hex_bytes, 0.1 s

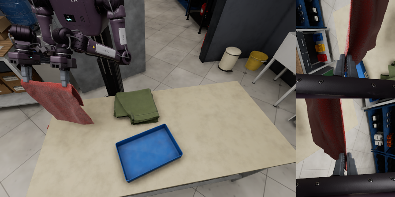R -579 453 498, -9 79 -61, -11 -62 -78, 5. L -387 453 469, -9 79 -61, 11 61 78, 4. Base. Camera 867, 0 77 64, 100 0 0

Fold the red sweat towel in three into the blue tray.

7EC7F97F77FB806805F078148057F48057F9805FFF854844840
